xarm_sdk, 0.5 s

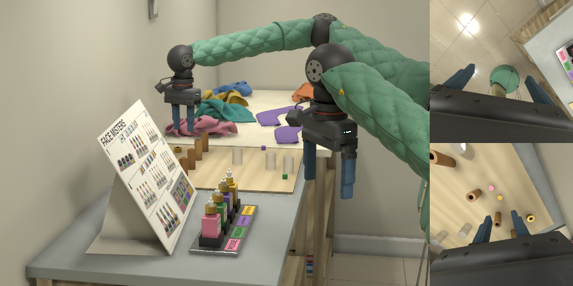R 855 -327 123, 0 0 -100, 90 -43 0, 42. L 395 517 236, 0 0 -100, 57 -82 0, 110. Camera 370 1767 642, 18 -95 -26, -98 -18 -1
right.set_servo_cartesian([855.0, -327.4, 122.5, -179.8, 0.0, 64.7])
right.set_gripper_position(323)
left.set_servo_cartesian([395.0, 517.4, 235.6, 180.0, 0.0, 34.5])
left.set_gripper_position(850)

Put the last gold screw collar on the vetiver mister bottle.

right.set_servo_cartesian([896.6, -424.0, 105.1, -179.8, 0.2, 100.3])
left.set_servo_cartesian([394.8, 517.3, 235.8, 180.0, 0.0, 34.5])
